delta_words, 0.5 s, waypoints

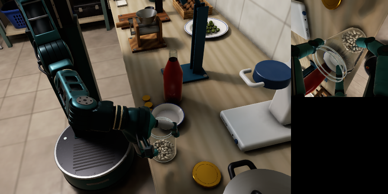R 4 541 397, 53 82 21, -85 49 20, 78, tips 0 -46 151, 41 24 152, -42 24 152. Camera 628, -5 69 72, 100 8 0

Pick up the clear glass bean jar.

R right 10 up 30 away 10 tipnear 7 ccw 6 tipright 2 close 16t500516497i473487492m528486493
